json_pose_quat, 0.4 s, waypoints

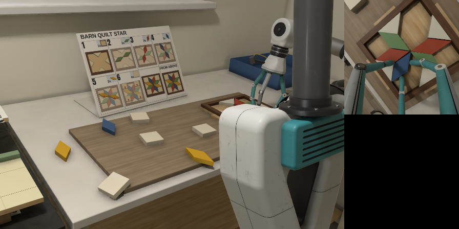R 548 -502 824, 0 19 -98, 41 -89 -18, 50, tips 0 -31 200, 27 16 200, -27 16 200. Base. Camera -221 446 1316, 74 -53 -41, -56 -83 7
{"arm": {"position": [0.548, -0.502, 0.824], "rotation": [0.095, -0.973, -0.211, -0.019], "gripper": 0.050, "thumb": [0.000, -0.031, 0.200], "index": [0.027, 0.016, 0.200], "middle": [-0.027, 0.016, 0.200]}, "base": [0.000, 0.000, 0.000]}

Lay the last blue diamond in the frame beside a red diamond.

{"arm": {"position": [0.558, -0.469, 0.852], "rotation": [0.090, -0.977, -0.192, -0.014], "gripper": 0.070, "thumb": [0.000, -0.041, 0.200], "index": [0.036, 0.021, 0.200], "middle": [-0.036, 0.021, 0.200]}}
